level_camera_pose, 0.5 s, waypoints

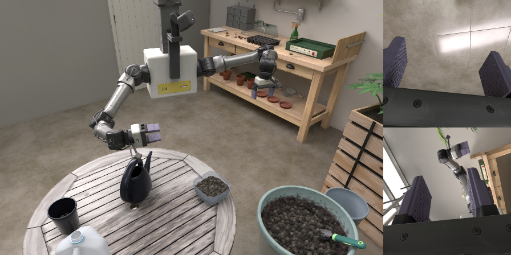R -149 624 925, 97 -3 24, -2 98 22, 48. L 391 636 1315, 0 100 0, -95 0 -30, 94. Base. Camera 952, 0 54 84, 100 0 0
R463656481597497524498598522048 L598659579500600500405500470094 B500500500

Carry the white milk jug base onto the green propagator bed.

R475664476592534521468594489048 L577666551507599487409502459094
